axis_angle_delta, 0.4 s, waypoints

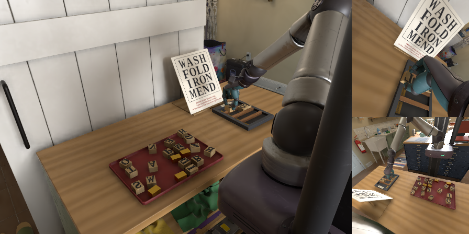R 540 -335 85, 0 0 -100, 100 -10 0, 18, tips 15 24 124, 15 70 125, 7 45 63, -10 42 56, -22 42 51. Base. Camera -162 502 636, 70 -52 -49, -62 -79 -3

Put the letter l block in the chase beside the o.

position: 2.1 -8.4 -2.2; rotation: 0.05 -0.02 1.00 3.8; gripper: 0.3; thumb: 0.1 1.3 -0.3; index: 0.2 -1.4 -0.3; middle: 0.0 0.0 0.0; ring: 0.0 0.0 0.0; little: 0.1 -0.1 0.1
base: 0.0 0.0 0.0
